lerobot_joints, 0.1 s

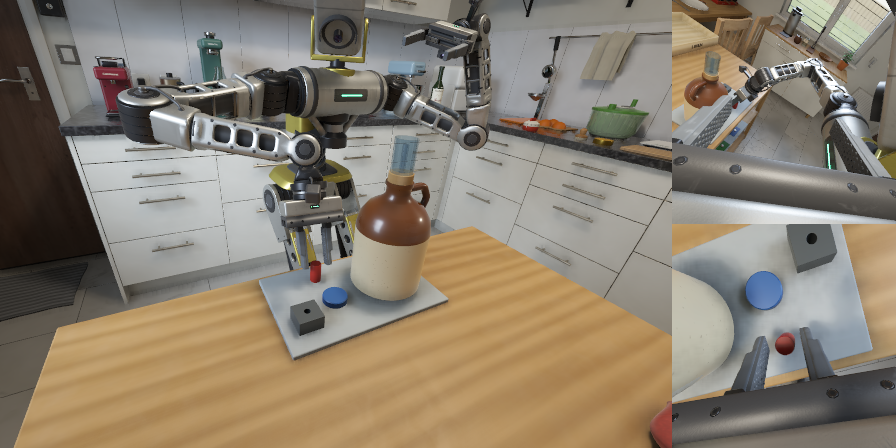R joints 71 74 -85 127 -123 75 72, 404 -306 58, 35 -9 -93, -25 -97 0, 36. L joints 64 29 0 130 -67 88 25, 273 86 447, 5 -96 -27, -96 -11 24, 110. Torso joints 352. Camera 803 -584 397, -69 56 -47, 60 80 6
{"right_j1.pos": 71.2, "right_j2.pos": 74.3, "right_j3.pos": -85.4, "right_j4.pos": 127.0, "right_j5.pos": -122.7, "right_j6.pos": 74.8, "right_j7.pos": 72.1, "right_grip.pos": 32, "left_j1.pos": 63.7, "left_j2.pos": 29.4, "left_j3.pos": 0.1, "left_j4.pos": 129.8, "left_j5.pos": -66.5, "left_j6.pos": 87.8, "left_j7.pos": 24.6, "left_grip.pos": 100, "t1.pos": 352.2}

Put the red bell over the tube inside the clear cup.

{"right_j1.pos": 71.1, "right_j2.pos": 74.2, "right_j3.pos": -85.3, "right_j4.pos": 127.0, "right_j5.pos": -122.8, "right_j6.pos": 75.1, "right_j7.pos": 72.7, "right_grip.pos": 16, "left_j1.pos": 63.7, "left_j2.pos": 29.4, "left_j3.pos": 0.1, "left_j4.pos": 129.8, "left_j5.pos": -66.5, "left_j6.pos": 87.8, "left_j7.pos": 24.6, "left_grip.pos": 100, "t1.pos": 352.3}
